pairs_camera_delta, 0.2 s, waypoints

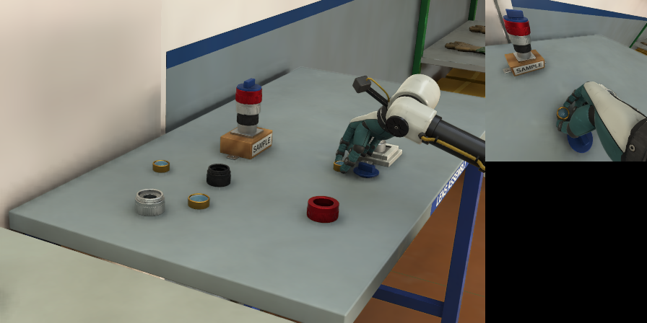R 204 1 1558, -48 84 27, -12 -37 92, 17, tips 15 25 125, 15 70 126, 7 43 74, -10 40 66, -21 39 60. Base. Camera 575, 4 -93 -36

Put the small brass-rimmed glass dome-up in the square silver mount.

position x=+0 y=+0 z=+0 rotation rx=+0.1 ry=+0.0 rz=+0.1 grip=-17 thumb thumb_x=+0 thumb_y=+4 thumb_z=+0 index index_x=+0 index_y=-6 index_z=+0 middle middle_x=+0 middle_y=+0 middle_z=+0 ring ring_x=+0 ring_y=+0 ring_z=+0 little little_x=+0 little_y=+0 little_z=+0 | base forward=+0 left=+0 turn_left=+0.0
